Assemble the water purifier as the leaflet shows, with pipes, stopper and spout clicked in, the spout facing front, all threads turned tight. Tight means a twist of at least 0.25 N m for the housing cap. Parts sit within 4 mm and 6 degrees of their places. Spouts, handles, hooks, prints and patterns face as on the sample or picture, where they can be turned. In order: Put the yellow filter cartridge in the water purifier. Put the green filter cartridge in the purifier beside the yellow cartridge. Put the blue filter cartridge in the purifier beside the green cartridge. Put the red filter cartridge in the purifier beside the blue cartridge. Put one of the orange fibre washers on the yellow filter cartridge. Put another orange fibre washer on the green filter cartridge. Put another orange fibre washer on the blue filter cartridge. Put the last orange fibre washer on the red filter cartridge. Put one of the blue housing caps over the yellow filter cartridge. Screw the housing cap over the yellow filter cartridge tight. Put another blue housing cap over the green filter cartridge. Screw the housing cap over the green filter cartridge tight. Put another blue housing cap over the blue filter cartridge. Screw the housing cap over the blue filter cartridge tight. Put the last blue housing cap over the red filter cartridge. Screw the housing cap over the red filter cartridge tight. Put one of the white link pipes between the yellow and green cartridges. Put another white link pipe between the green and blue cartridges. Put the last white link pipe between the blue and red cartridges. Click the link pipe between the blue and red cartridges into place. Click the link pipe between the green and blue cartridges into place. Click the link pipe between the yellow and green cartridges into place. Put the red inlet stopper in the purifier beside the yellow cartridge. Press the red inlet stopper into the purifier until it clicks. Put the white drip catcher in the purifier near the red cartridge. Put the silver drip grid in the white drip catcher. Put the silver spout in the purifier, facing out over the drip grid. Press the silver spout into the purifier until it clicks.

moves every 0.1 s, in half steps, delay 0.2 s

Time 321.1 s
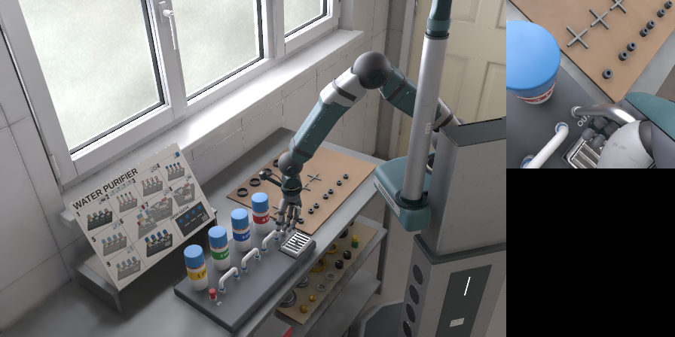C535 R512763544464580453551559562040t515519624i522574625m505575625e575635550

R516452519t500499500
R518452520500500500500
R520450524
R523448524
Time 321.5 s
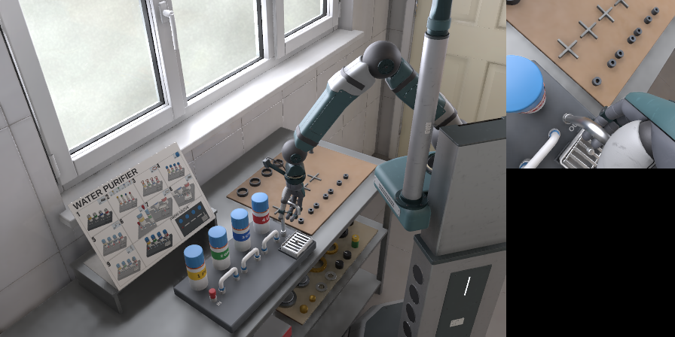C535 R515754547461580454552560561039t515520624i522574625m505575625e581629552

R526450512
R529452500
R528458493
R522466491
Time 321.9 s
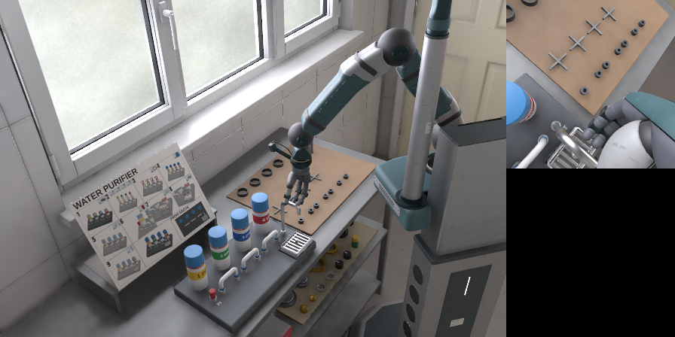C535 R521742551461580454551560561040t515520624i522574625m505575625e591622554

R511482495
hold
hold
R504492498
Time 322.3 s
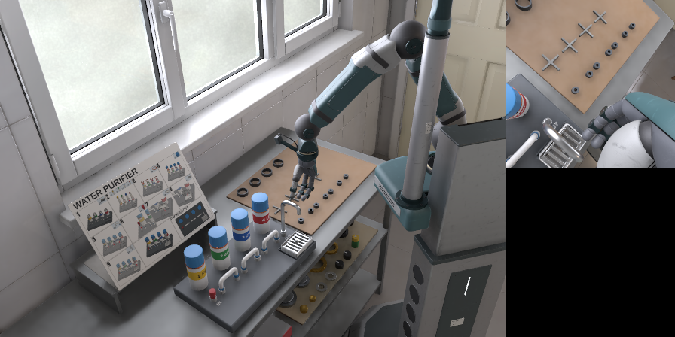C535 R525736549461580454551560561040t515520624i522574625m505575625e598617554

R506480495500498500500
R511462490
R514450489500498500500
R516444488500496500500
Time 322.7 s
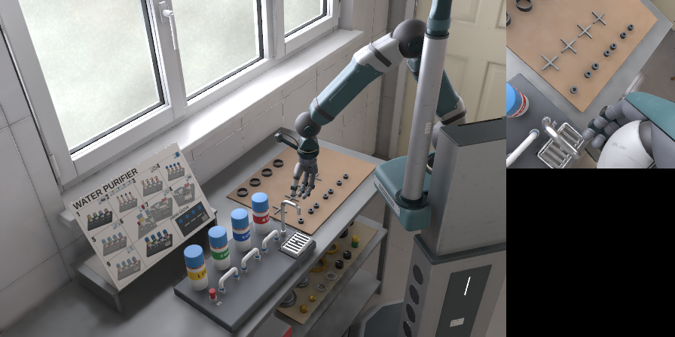C535 R525733549462580454551560562040t515520624i522574625m505575625e600616553

R514446489500496500500
R509458491
R505474493500498500500
R503488496
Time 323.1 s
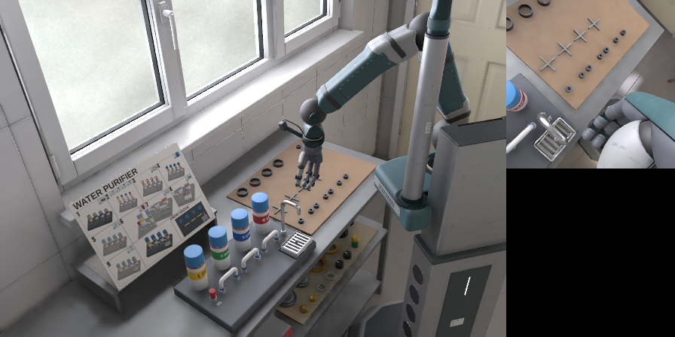C535 R529721546462580453550560563040t515520624i522574625m505575625e609612553

hold
hold
R500500500
hold
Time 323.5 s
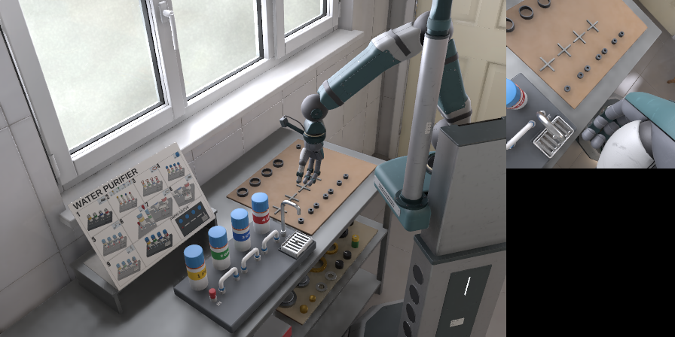C535 R529719546463580453549560563040t515520624i522574625m505575625e612611553

hold
hold
hold
hold
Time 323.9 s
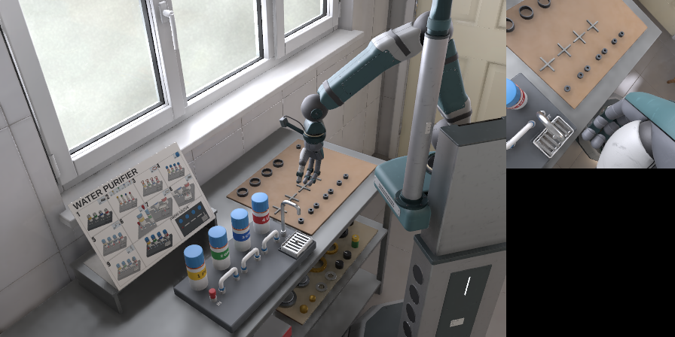C535 R529719545463580453549560563040t515520624i522574625m505575625e612611553

hold
hold
hold
hold
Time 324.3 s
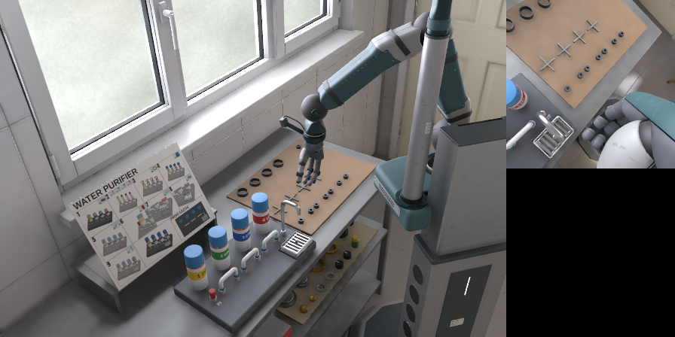C535 R529719545463580453549560563040t515520624i522574625m505575625e612612553

done
